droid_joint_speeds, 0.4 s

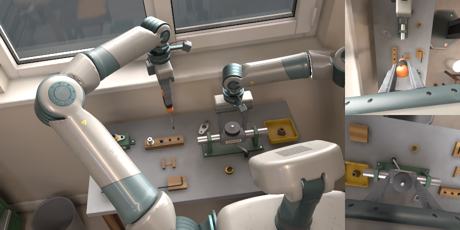R joints 103 13 -104 95 -79 78 -101, 584 13 121, 0 0 -100, 0 100 0, 78. L joints 138 35 -126 97 127 -83 147, 584 235 333, 0 0 -100, -99 -17 0, 31. Torso joints 623. Base. Camera -235 191 1151, 67 3 -74, -8 -99 -11

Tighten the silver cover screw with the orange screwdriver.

[0.11, 0.26, 0.09, 0.05, 0.09, 0.17, -0.48, 0.39, -0.06, -0.22, 0.08, -0.02, 0.06, 0.08, 0.18, 0.83, 0.001, 0.000, 0.000, 0.000]
